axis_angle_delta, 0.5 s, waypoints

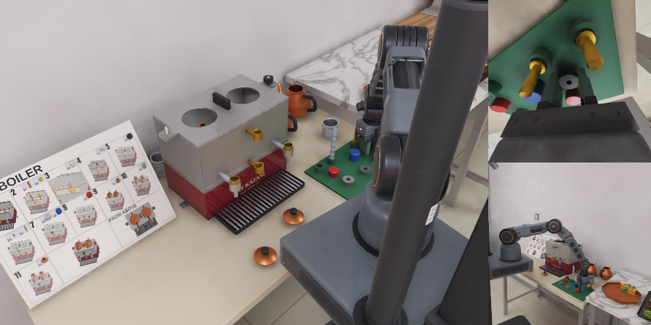R 438 -369 759, 0 0 -100, -19 -98 0, 28. Base. Camera -268 540 1604, 66 -40 -63, -55 -83 -5

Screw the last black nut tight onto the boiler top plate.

position: 0.8 3.6 13.1; rotation: 0.03 0.01 1.00 10.6; gripper: 0.0
base: 0.0 0.0 0.0
